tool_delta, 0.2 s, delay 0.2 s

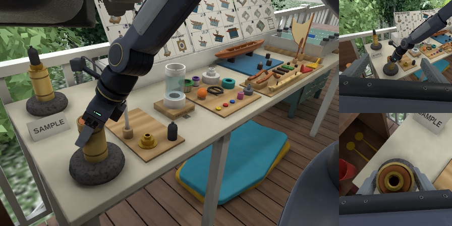R -191 341 461, -53 85 5, 9 0 100, 73. L -91 12 140, -19 27 94, 98 4 18, 110. Camera 456, 1 53 85, 100 -2 0

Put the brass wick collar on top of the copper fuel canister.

R538503434501497481495 L500500500500500500500
